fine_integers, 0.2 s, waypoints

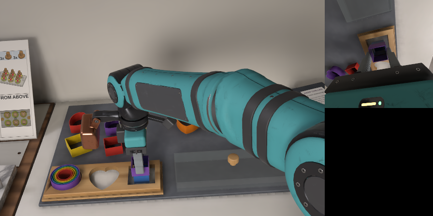R 564 212 71, 0 0 -100, -99 12 0, 43. Camera -168 233 734, 82 -10 -57, -16 -99 -6
56354,21243,7145,20816,-23473,-5,4293

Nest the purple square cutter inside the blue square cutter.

56331,21215,6819,20826,-23464,-5,3375
